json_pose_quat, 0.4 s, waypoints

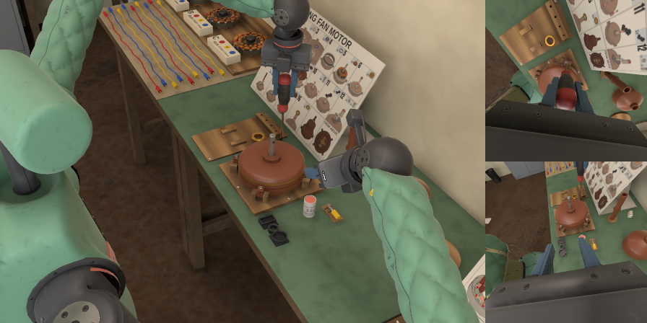R 576 -97 244, 2 77 -64, 100 -2 0, 46. L 678 216 212, 0 2 -100, 75 -66 -1, 29. Camera 59 -757 963, 35 68 -65, 89 -46 -1
{"right": {"position": [0.576, -0.097, 0.244], "rotation": [0.297, -0.648, -0.633, -0.302], "gripper": 0.046}, "left": {"position": [0.678, 0.216, 0.212], "rotation": [0.008, -0.910, -0.415, -0.002], "gripper": 0.029}}

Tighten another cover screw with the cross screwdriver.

{"right": {"rotation": [0.295, -0.648, -0.635, -0.301]}, "left": {"position": [0.678, 0.216, 0.207], "rotation": [0.008, -0.999, 0.053, -0.003], "gripper": 0.000}}
